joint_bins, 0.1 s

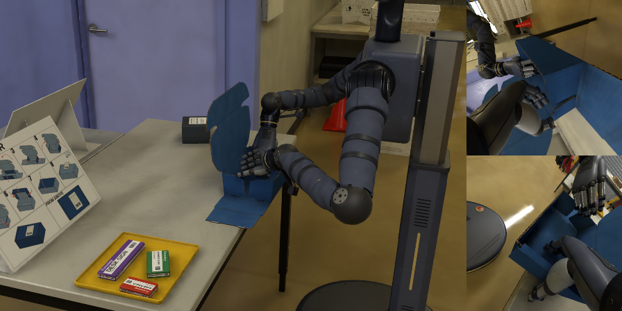R joints 42 35 -63 110 68 -73 -32, 400 -56 784, 1 -14 -99, -6 99 -14, 93, tips 15 -9 124, 21 99 126, 5 99 124, -13 102 122, -28 101 104. L joints -8 55 -28 135 26 -30 -64, 427 159 849, 89 0 -45, 8 99 15, 28, tips 15 -25 124, 21 -69 125, 4 -68 125, -12 -68 121, -28 -71 110. Torso joints 666. Base. Camera -48 1661 1572, 30 -87 -39, -95 -32 1

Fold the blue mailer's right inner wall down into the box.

128 127 128 127 128 128 128 254 128 128 128 128 128 128 128 128 128 128 128 128 128 128 128 131 131 130 133 133 121 132 73 128 128 128 128 128 128 128 128 128 128 128 128 128 128 128 128 128 128 128
